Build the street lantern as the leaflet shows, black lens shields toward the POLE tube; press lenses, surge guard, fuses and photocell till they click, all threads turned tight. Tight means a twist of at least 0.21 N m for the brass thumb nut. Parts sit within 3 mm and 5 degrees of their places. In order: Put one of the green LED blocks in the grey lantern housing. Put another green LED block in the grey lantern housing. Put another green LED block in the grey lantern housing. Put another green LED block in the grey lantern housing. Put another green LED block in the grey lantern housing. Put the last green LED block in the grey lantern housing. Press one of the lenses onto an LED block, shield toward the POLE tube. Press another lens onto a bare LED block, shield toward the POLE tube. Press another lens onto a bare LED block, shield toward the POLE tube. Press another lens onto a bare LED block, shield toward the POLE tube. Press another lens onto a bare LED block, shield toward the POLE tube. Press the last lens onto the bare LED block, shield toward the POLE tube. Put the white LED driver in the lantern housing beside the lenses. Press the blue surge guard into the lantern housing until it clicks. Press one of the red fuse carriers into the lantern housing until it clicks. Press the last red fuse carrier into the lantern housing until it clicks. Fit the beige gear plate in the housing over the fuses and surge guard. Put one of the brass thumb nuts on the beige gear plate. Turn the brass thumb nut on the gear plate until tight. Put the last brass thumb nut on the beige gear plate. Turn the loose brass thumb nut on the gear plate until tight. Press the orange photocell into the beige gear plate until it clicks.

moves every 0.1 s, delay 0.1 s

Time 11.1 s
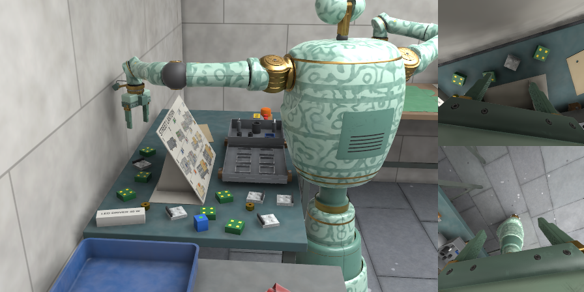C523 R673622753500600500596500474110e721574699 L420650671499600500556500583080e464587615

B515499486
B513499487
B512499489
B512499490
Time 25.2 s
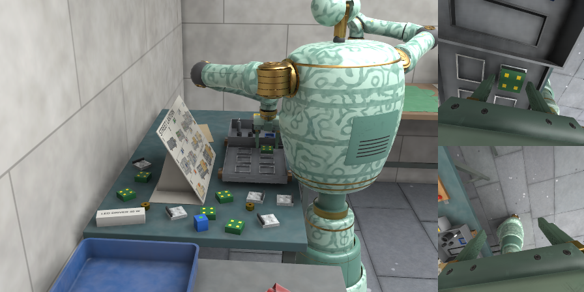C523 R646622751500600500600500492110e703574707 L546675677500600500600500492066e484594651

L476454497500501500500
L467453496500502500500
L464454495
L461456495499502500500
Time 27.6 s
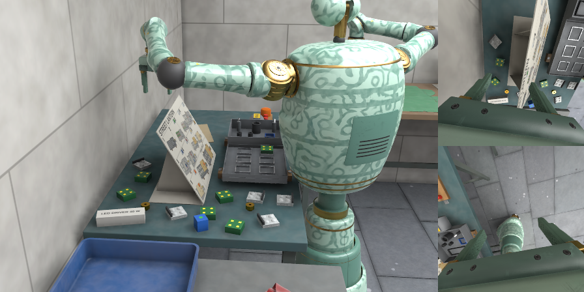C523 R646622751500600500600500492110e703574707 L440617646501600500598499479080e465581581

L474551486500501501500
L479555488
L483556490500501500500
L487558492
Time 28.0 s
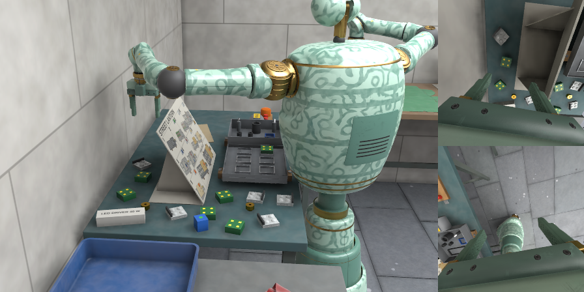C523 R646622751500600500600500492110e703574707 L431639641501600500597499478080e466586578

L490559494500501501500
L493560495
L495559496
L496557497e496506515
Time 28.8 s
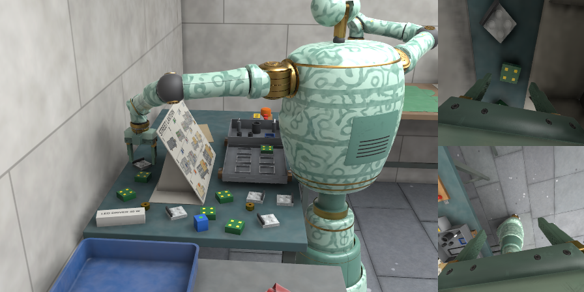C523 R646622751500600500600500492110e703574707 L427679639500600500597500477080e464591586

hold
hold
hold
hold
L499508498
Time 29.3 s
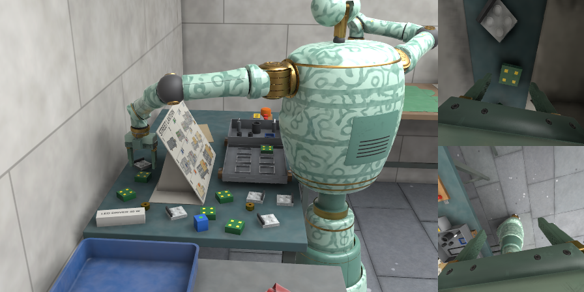C523 R646622751500600500600500492110e703574707 L427682639500600500597500477080e464592587

L499517497
L500520497500501500500
L500518499
L500514500
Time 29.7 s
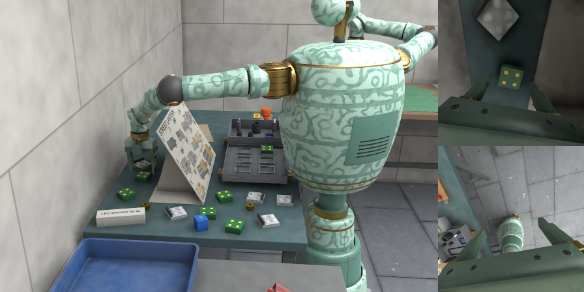C523 R646622751500600500600500492110e703574707 L427688638500600500597500476080e464595590

L500510499
hold
hold
hold
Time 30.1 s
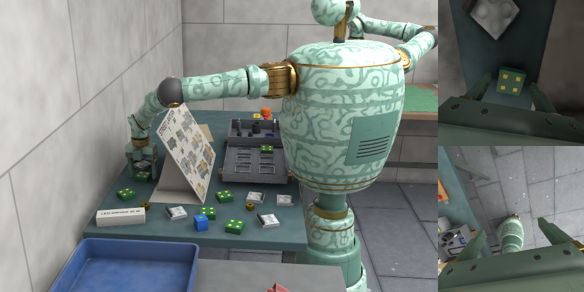C523 R646622751500600500600500492110e703574707 L427692638500600500597500476080e464596591

L500500500500500500460
L500500500500500500460
L500500500500500500460
L500499500500500500460
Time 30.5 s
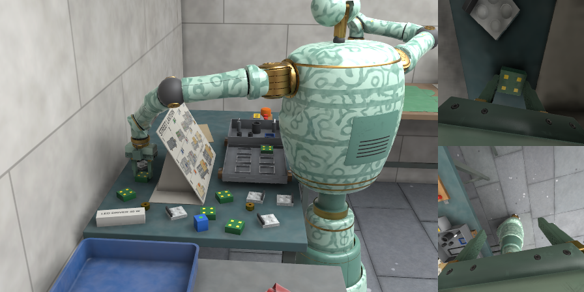C523 R646622751500600500600500492110e703574707 L427692638500600500597500476049e464596591

L500499500500500500490
L500499500500500500490
L500499500500500500490
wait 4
L500486499
L500471499
L501456500
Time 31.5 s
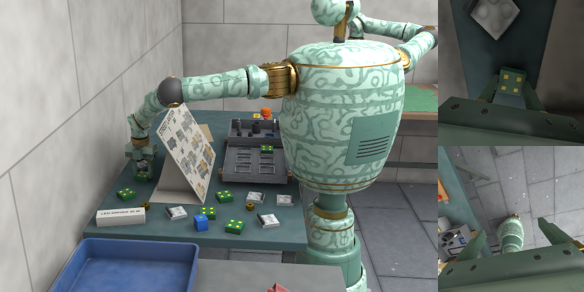C523 R646622751500600500600500492110e703574707 L426689638500600500597500476049e464594588

L502448500
L502443501
L503443502
L506442503
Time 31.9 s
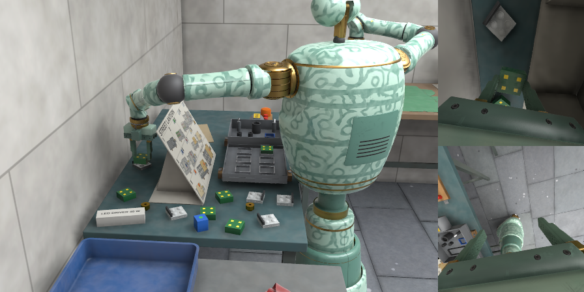C523 R646622751500600500600500492110e703574707 L427667638500600500597501476049e465589580

L508443503500499500500
L511443504
L514444505499499499500
L519445508499499499500
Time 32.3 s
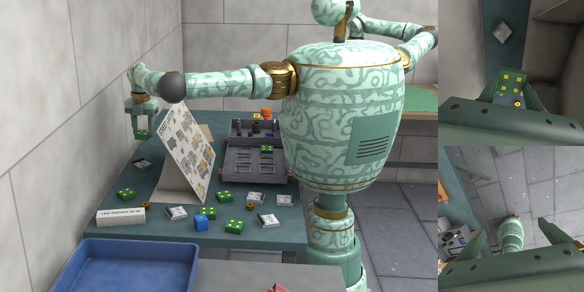C523 R646622751500600500600500492110e703574707 L431644640499600501597501477049e466587576

L524449510
L531454513500499500500e499489507
Re500498499 L538461515500498499500e499487508
L545472518499498499500e499488510
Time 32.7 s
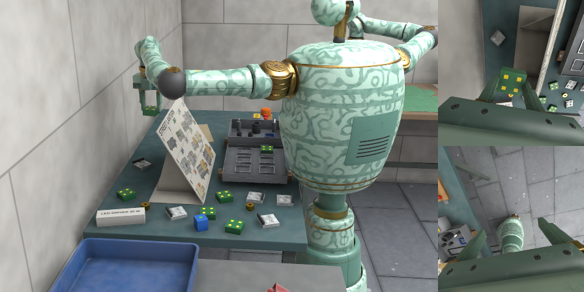C523 R646622751500600500600500492110e703573707 L441624644499600501598501479049e466583578

L550483520499498499500e498490512
L553496522499498499500e498491514
L554505521500498499500
L553514520500498499500
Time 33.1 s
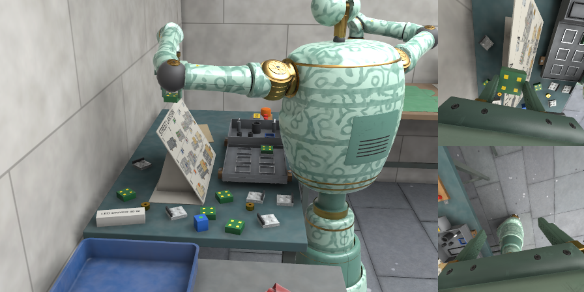C523 R646622751500600500600500492110e703574707 L461618653499600500598501482049e465579583

L552521520500498499500
L549526519500498499500
L548529519500498499500
L546532518500498499500
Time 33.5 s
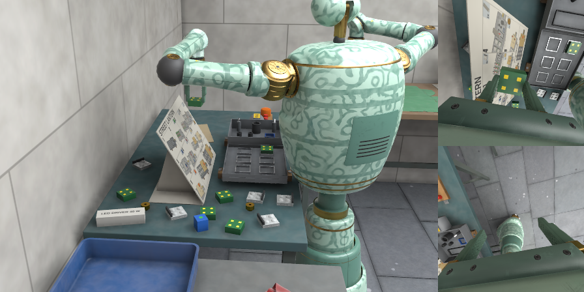C523 R646622751500600500600500492110e703574707 L482627661499600500599501485049e464578593

L545534517501498499500
L543536516501498499500
L542538516e504506539
L540540515500498499500e506506542
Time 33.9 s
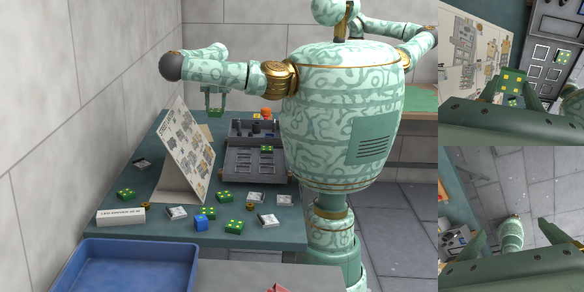C523 R646622751500600500600500492110e703574707 L499641669499600500599501487049e464579608

L540542515e508512544
L538542514500498499500
L537544513
L533543512501498499500
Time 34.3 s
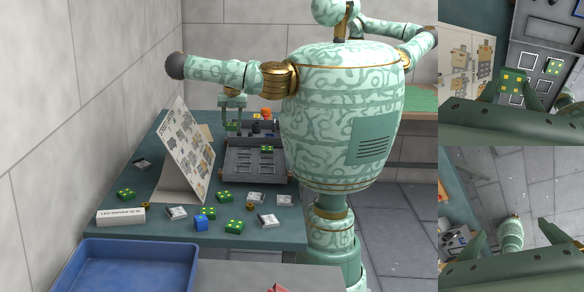C523 R646622751500600500600500492110e703574707 L514658675499600499599501490049e468585626

L529543510
L519536506
L510526503500499499500
L504514500
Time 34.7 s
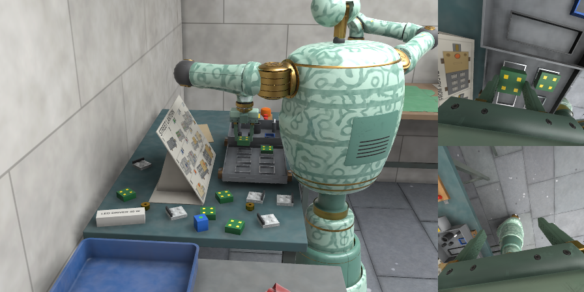C523 R646622751500600500600500492110e703574707 L524674679500600500600500491049e473594636

L501505499
hold
hold
hold
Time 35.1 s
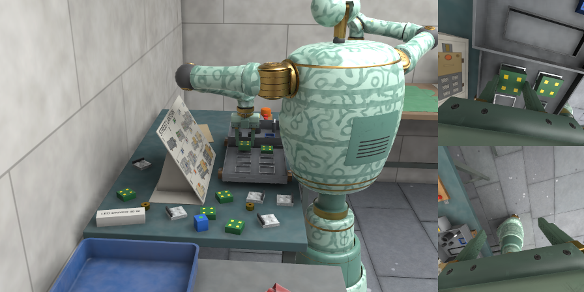C523 R646622751500600500600500492110e703574707 L524677679500600500600500492049e473595636

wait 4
L500501500502500498500
L500503500504501496500
L500505499504501496500
L500506499502500498500
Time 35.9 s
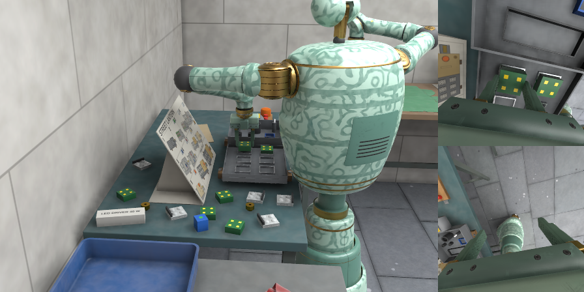C523 R646622751500600500600500492110e703574707 L524678679504600504600496491049e471597633

L499505499
L499504498
L499504499498500503500
L500506500496500505500
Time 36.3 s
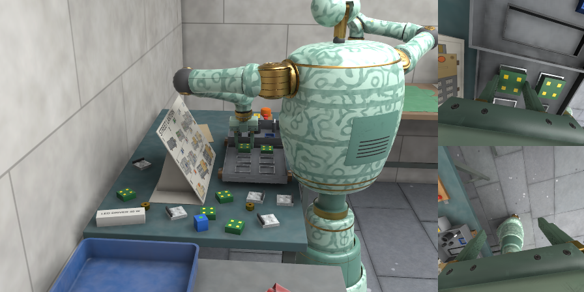C523 R646622751500600500600500492110e703574707 L524680679503600503600497492049e472598633

L501504501496500504500
hold
hold
hold
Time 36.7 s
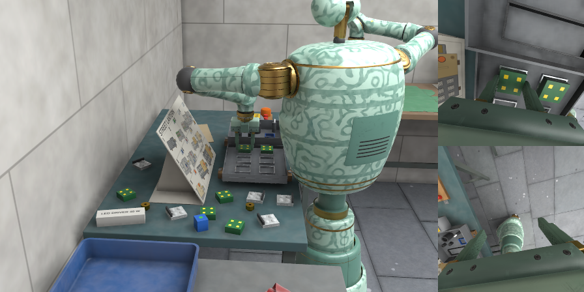C523 R646622751500600500600500492110e703574707 L524681679500600500600500492049e473598636

L500501499500500500517
hold
hold
hold
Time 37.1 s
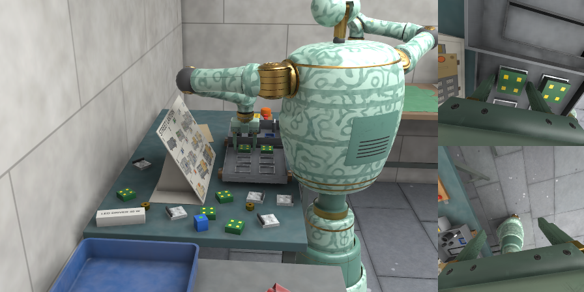C523 R646622751500600500600500492110e703574707 L524681679500600500600500492066e473598636

L501493500
L501481500
L500472500500500500514
L500470500
L500477500
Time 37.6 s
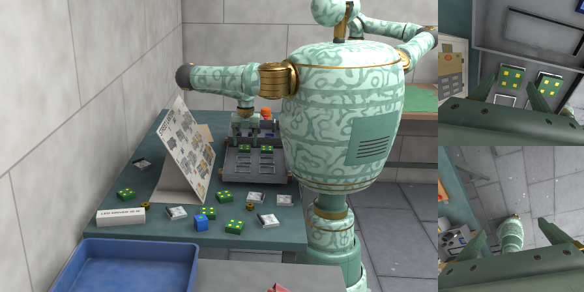C523 R646622751500600500600500492110e703574707 L524673679500600500600500492080e472592635

L500489500
hold
hold
hold
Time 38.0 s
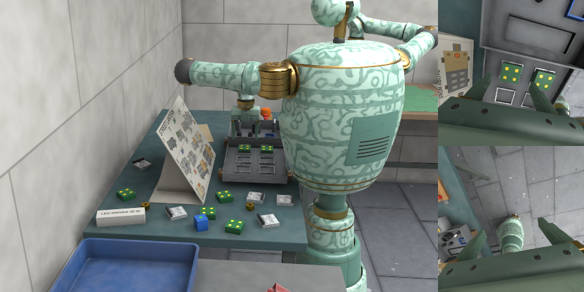C523 R646622751500600500600500492110e703574707 L524669679500600500600500492080e472590635

L500499499
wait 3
B500500503
B500500513
B501500528
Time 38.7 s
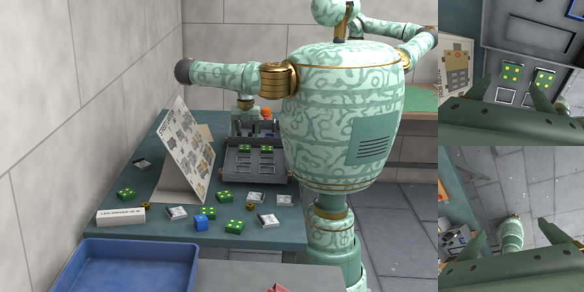C523 R644622752500600500600500493110e702574708 L524669678500600500600500493080e472590633

B501500543
B501501556
B501501566
B502501572
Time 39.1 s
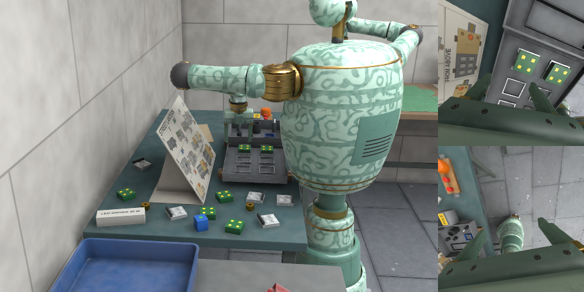C523 R622622757500600500600500508110e686574723 L514669666500600500600500508080e470590614

B502500575
L500500500 B501500575
B501501572
B501501566
